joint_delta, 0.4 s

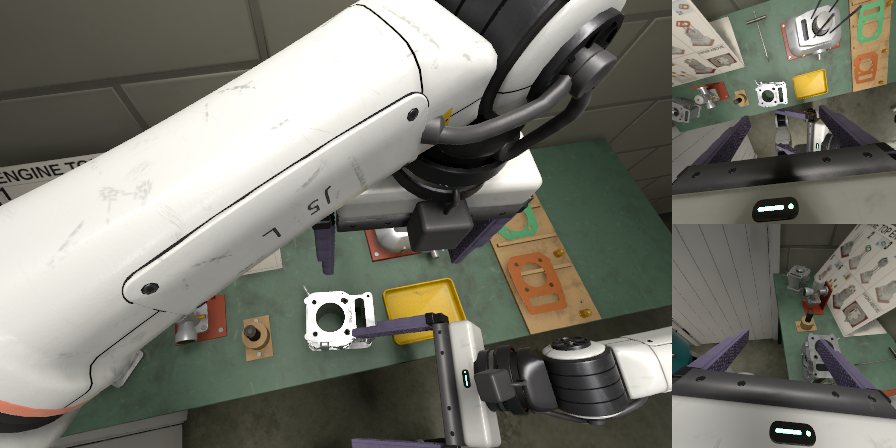R joints 93 36 -101 132 -112 30 26, 317 95 181, 6 80 -60, 99 -12 -6, 128. L joints 131 17 -102 80 -52 98 -119, 436 63 368, 0 0 -100, 0 -100 0, 128. Torso joints 331. Base. Camera 312 141 708, 44 -5 -90, -10 -100 1

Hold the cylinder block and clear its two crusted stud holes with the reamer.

R501499497493511495489500 L495499498493498500494500 B512500483
